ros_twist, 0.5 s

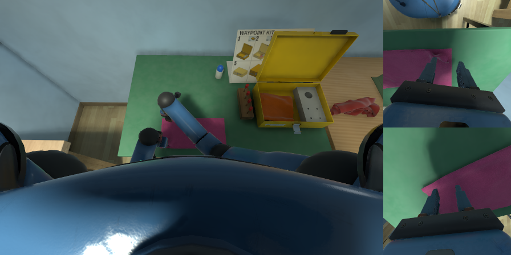R 437 104 61, 8 -1 -100, -23 -97 -1, 40. L 297 163 62, 17 1 -99, 21 98 4, 50. Base. Head 0 69. Camera 86 0 834, 36 0 -93, 0 -100 0

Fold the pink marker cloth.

right_twist: {linear: {x: 0.013, y: 0.105, z: -0.009}, angular: {x: -0.01, y: 0.14, z: 0.42}}
right_gripper: {position: 0.040}
left_twist: {linear: {x: 0.000, y: -0.010, z: -0.010}, angular: {x: -0.05, y: 0.06, z: 0.38}}
left_gripper: {position: 0.050}
cmd_vel: {linear: {x: 0.000, y: 0.000}, angular: {z: 0.000}}
head: {pan: 0.00, tilt: 0.00}
